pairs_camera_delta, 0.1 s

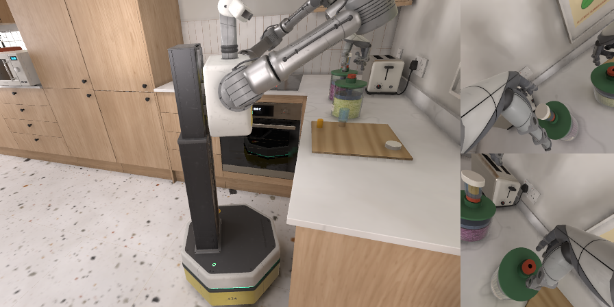R 525 -368 1031, 6 88 48, 100 -8 2, 44, tips 12 11 135, 19 93 137, 6 50 100, -11 43 71. L 562 -561 1197, 6 88 47, -94 -11 32, 104, tips 9 10 133, 25 -112 135, 6 -113 135, -11 -113 131. Base. Camera 1311, -6 -88 -47

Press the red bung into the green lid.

R: position x=+0 y=+0 z=+0 grip=+55 thumb thumb_x=-3 thumb_y=-21 thumb_z=-2 index index_x=+7 index_y=+19 index_z=-2 middle middle_x=+1 middle_y=+56 middle_z=+36 ring ring_x=+0 ring_y=+0 ring_z=-1 | L: position x=+0 y=+0 z=+0 | base forward=+0 left=+0 turn_left=+0.0
